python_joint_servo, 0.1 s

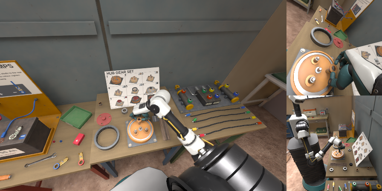R joints 2 31 129 53 -87 -23, 395 -231 72, -1 1 -100, 65 76 0, 16, tips 17 25 107, 17 67 110, 6 45 63, -10 43 56, -22 41 51. Torso joints 292. Base. Camera 98 -48 648, 57 -39 -72, -53 -85 4
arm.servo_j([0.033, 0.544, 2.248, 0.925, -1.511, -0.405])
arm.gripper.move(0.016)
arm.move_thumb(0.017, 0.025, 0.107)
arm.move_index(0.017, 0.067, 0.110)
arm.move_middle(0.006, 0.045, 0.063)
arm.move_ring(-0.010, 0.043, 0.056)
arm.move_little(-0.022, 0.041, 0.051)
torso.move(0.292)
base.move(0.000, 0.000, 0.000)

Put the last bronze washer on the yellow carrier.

arm.servo_j([0.029, 0.540, 2.247, 0.920, -1.510, -0.412])
arm.gripper.move(0.001)
arm.move_thumb(0.017, 0.030, 0.104)
arm.move_index(0.019, 0.056, 0.105)
arm.move_middle(0.006, 0.044, 0.064)
arm.move_ring(-0.010, 0.042, 0.056)
arm.move_little(-0.021, 0.041, 0.052)
